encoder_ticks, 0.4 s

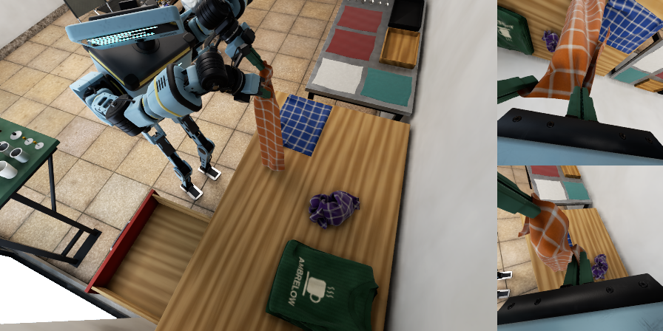R joints 136 9 -77 50 112 -72 -58, 638 33 1299, 31 65 -69, 89 7 46, 2. L joints 154 17 -93 82 86 -102 -99, 559 114 1318, 60 27 -75, -39 92 1, 2. Torso joints 435. Base. Camera 978 -432 1852, -35 37 -86, 78 62 -5
3594,2151,1169,2616,3328,1223,1391,2,3801,2246,994,2978,3021,886,920,2,435,0,0,2048

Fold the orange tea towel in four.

3656,2143,1155,2593,3290,1169,1364,0,3795,2229,987,2966,3019,897,1107,0,436,0,0,2048
